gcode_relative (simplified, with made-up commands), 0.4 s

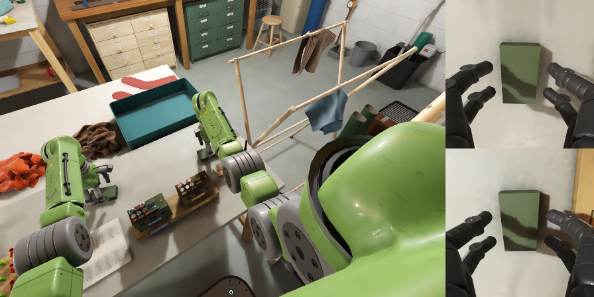R 614 -303 895, 0 0 -100, -99 10 0, 66, tips 18 -41 147, 18 41 147, -18 41 146, -18 -40 147. L 658 149 894, 0 0 -100, -95 30 0, 65, tips 18 41 147, 18 -41 147, -18 -40 147, -18 41 147. Base. Camera 100 -42 1620, 52 -34 -79, -54 -84 0

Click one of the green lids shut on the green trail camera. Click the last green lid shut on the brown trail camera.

T1 G91 G1 X-0.1 Y0.8 Z-21.0 A0.1 B0.2 C0.2 S65.8
T2 G91 G1 X-0.7 Y0.4 Z-21.9 A0.0 B0.0 C0.0 S66.1
